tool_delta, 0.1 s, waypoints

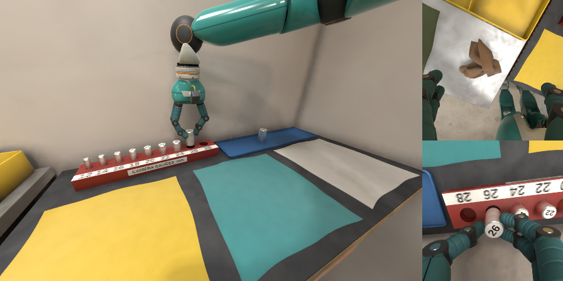R -64 155 399, -4 100 7, -93 -1 -38, 17, tips 0 -18 145, 12 17 147, -12 16 146. L -384 -66 -33, 1 100 0, 70 0 72, 126, tips 0 75 145, 12 -74 147, -12 -74 147. Base. Head -46 25. Camera 1077, 0 42 91, 100 0 0

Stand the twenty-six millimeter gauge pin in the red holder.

R501500505502500500486t500510496i500491497m500492497 L500500500 B500500500 E503500
